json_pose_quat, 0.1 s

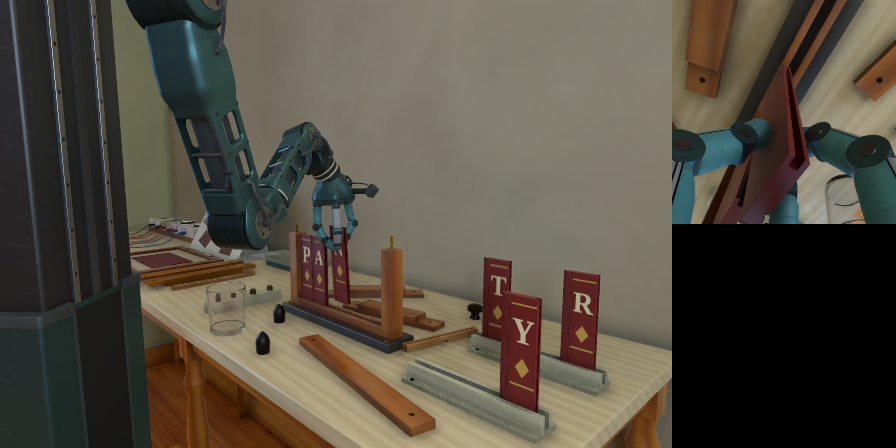R 242 389 187, 3 5 -100, -72 -69 -6, 4, tips 0 -18 152, 6 3 148, -5 3 150. Base. Camera 351 -615 364, -11 99 -13, 99 10 -2
{"arm": {"position": [0.242, 0.389, 0.187], "rotation": [0.027, -0.919, 0.393, -0.006], "gripper": 0.004, "thumb": [0.000, -0.018, 0.152], "index": [0.006, 0.003, 0.148], "middle": [-0.005, 0.003, 0.150]}, "base": [0.000, 0.000, 0.000]}

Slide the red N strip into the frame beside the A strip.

{"arm": {"position": [0.240, 0.391, 0.186], "rotation": [0.027, -0.924, 0.382, -0.008], "gripper": 0.019, "thumb": [-0.001, 0.019, 0.124], "index": [-0.003, -0.018, 0.137], "middle": [0.014, -0.022, 0.129]}, "base": [0.000, 0.000, 0.001]}
